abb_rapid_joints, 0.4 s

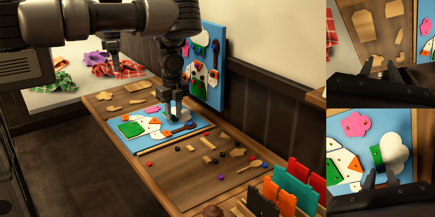R joints 86 1 -117 85 -63 -2 -104, 493 -39 40, 0 0 -100, 99 14 0, 29. L joints 105 37 -125 137 -64 -10 -12, 365 262 149, 0 0 -100, -28 -96 0, 41. Torso joints 892. Base. Camera 152 -964 607, 27 83 -48, 94 -34 -6
T_ROB_R: MoveAbsJ [85.5,1.3,-117.0,84.7,-62.7,-2.1,-104.2], vmax, fine, tool0;
T_ROB_R: g_MoveTo 28.7;
T_ROB_L: MoveAbsJ [104.7,37.2,-124.8,137.2,-63.7,-10.0,-12.4], vmax, fine, tool0;
T_ROB_L: g_MoveTo 40.6;
Set_torso [892.4];
Set_base [0.0,0.0,0.0];

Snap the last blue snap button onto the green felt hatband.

T_ROB_R: MoveAbsJ [88.5,4.5,-114.3,89.4,-65.8,-1.6,-96.8], vmax, fine, tool0;
T_ROB_L: MoveAbsJ [104.6,37.1,-124.8,137.1,-63.8,-10.0,-12.3], vmax, fine, tool0;
Set_base [-0.1,0.0,0.0];
